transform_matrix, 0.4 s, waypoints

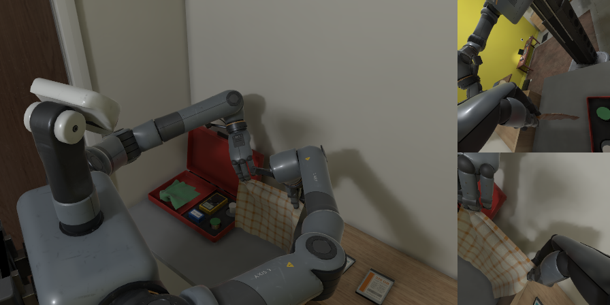R 632 154 1044, 5 -8 -100, 88 48 0, 0, tips 16 40 124, 24 50 125, 6 51 126, -13 48 121. L 569 341 1041, 24 -12 -97, 45 89 0, 0, tips 13 -43 124, 24 -55 126, 6 -54 126, -13 -48 121. Base. Camera 5 -553 1855, 41 71 -57, 87 -50 0
right matrix: -0.479 0.877 0.046 0.632 0.873 0.481 -0.076 0.154 -0.089 0.003 -0.996 1.044; gripper: 0.000; thumb: 0.016 0.040 0.124; index: 0.024 0.050 0.125; middle: 0.006 0.051 0.126; ring: -0.013 0.048 0.121
left matrix: -0.860 0.452 0.235 0.569 0.437 0.892 -0.115 0.341 -0.262 0.004 -0.965 1.041; gripper: 0.000; thumb: 0.013 -0.043 0.124; index: 0.024 -0.055 0.126; middle: 0.006 -0.054 0.126; ring: -0.013 -0.048 0.121
base: 0.000 0.000 0.000

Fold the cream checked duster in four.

right matrix: -0.477 0.878 0.045 0.632 0.875 0.479 -0.073 0.154 -0.086 0.004 -0.996 1.043; thumb: 0.019 0.063 0.115; index: 0.023 0.037 0.120; middle: 0.006 0.042 0.122; ring: -0.012 0.048 0.121
left matrix: -0.861 0.452 0.234 0.569 0.438 0.892 -0.114 0.342 -0.260 0.005 -0.965 1.041; thumb: 0.020 -0.068 0.115; index: 0.023 -0.039 0.120; middle: 0.006 -0.046 0.122; ring: -0.013 -0.047 0.121
